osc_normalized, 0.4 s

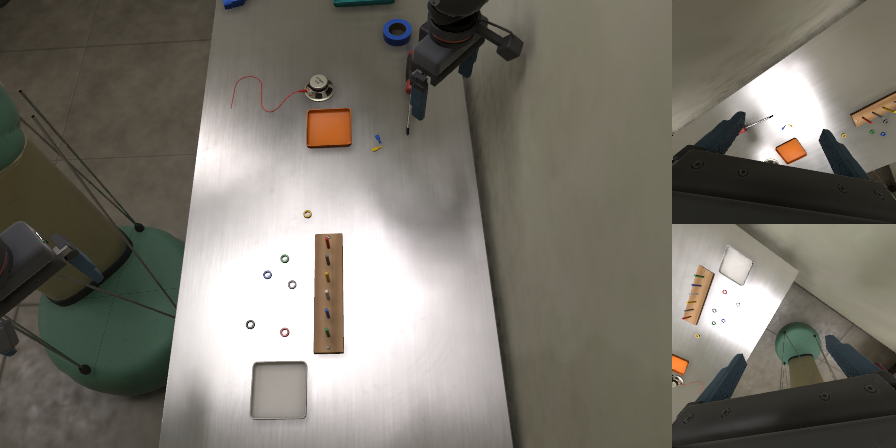R 541 43 322, 0 0 -100, 0 -100 0, 110. L 624 658 217, 0 0 -100, 0 -100 0, 103. Camera 941 170 905, -36 27 -89, 71 70 -7

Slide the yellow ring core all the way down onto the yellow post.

[-0.001, -0.002, 0.001, 0.000, 0.000, 0.000, -1.00, -0.178, -0.440, -0.152, 0.001, 0.002, -0.131, -0.36]
